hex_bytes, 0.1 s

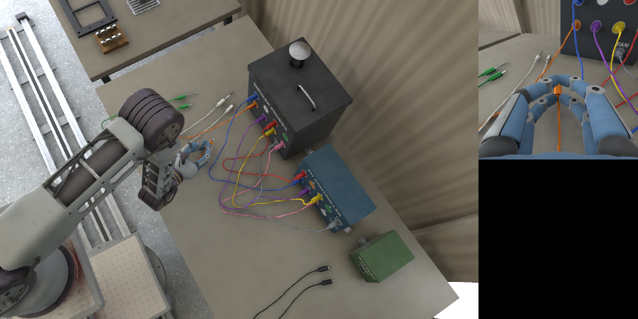R -119 1121 429, 55 35 76, 81 -1 -59, 0, tips 19 -4 146, 18 7 146, -18 8 147, -18 -9 147. Base. Camera 1175, 0 95 32, 100 0 0

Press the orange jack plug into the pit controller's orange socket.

9108077967E57FE80AFFF800800800800800800800800800800800800800800800
